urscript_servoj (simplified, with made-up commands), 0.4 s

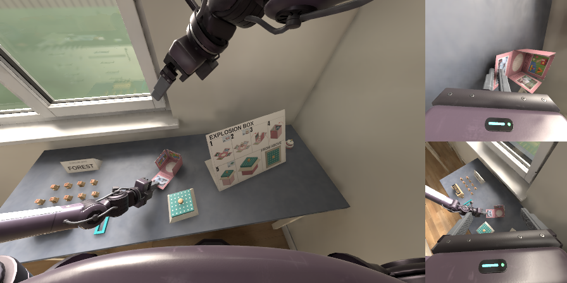R joints 167 14 -138 108 2 33 -30, 458 95 528, 28 62 -73, 91 -41 0, 110. L joints 65 79 -126 114 14 -18 -19, 414 280 22, 63 -27 -73, 67 -29 69, 9. Torso joints 839. Base. Head 0 50. Camera 132 2 696, 64 0 -77, 0 -100 0
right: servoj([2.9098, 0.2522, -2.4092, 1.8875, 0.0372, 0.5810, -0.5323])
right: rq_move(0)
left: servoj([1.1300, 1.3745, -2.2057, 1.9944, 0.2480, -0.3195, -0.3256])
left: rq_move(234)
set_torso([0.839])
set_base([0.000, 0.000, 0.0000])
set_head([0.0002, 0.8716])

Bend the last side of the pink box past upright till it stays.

right: servoj([2.9084, 0.2517, -2.4095, 1.8861, 0.0374, 0.5811, -0.5329])
left: servoj([1.1614, 1.3857, -2.1873, 2.0131, 0.1537, -0.3414, -0.2917])
left: rq_move(241)
set_base([0.000, 0.000, 0.0005])
